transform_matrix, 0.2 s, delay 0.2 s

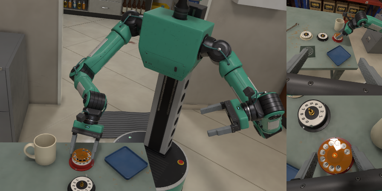R 747 -29 47, 50 16 -85, 32 -95 1, 74. L 590 360 305, 43 -78 -45, -87 -49 2, 110. Camera 1402 446 822, -79 -33 -51, -47 87 17
right matrix: 0.806 0.317 0.500 0.747 0.273 -0.948 0.161 -0.029 0.525 0.007 -0.851 0.047; gripper: 0.074
left matrix: 0.236 -0.872 0.429 0.590 -0.382 -0.489 -0.784 0.360 0.893 0.021 -0.449 0.305; gripper: 0.110

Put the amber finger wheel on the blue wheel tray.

right matrix: 0.794 0.356 0.493 0.731 0.308 -0.934 0.180 -0.006 0.525 0.009 -0.851 0.076; gripper: 0.066
left matrix: 0.235 -0.872 0.429 0.590 -0.383 -0.489 -0.783 0.360 0.893 0.020 -0.449 0.305
